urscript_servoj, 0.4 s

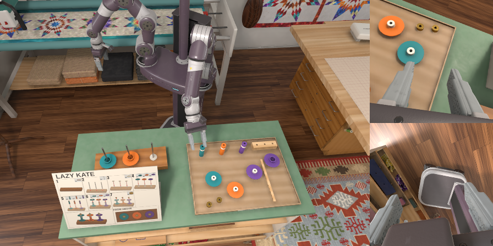R joints 58 -11 38 114 0 40 10, 204 -418 1031, 0 0 -100, -93 -38 0, 94. L joints 15 -1 36 116 -117 24 -36, 437 372 1044, 48 51 -71, 73 -68 2, 50. Torso joints 735. Base. Camera 993 588 2021, -53 -28 -80, -50 87 2
servoj([1.0087, -0.1970, 0.6572, 1.9876, -0.0030, 0.6925, 0.1774]) # right
rq_move(0) # right
servoj([0.2574, -0.0102, 0.6299, 2.0259, -2.0404, 0.4231, -0.6271]) # left
rq_move(120) # left
set_torso([0.735])
set_base([0.000, 0.000, 0.0000])

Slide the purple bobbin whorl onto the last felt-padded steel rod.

servoj([1.0079, -0.1987, 0.6563, 1.9882, -0.0041, 0.6937, 0.1790]) # right
servoj([0.5386, -0.0029, 0.7536, 1.9737, -2.2934, 0.4458, -0.4374]) # left
set_base([0.000, 0.000, -0.0005])
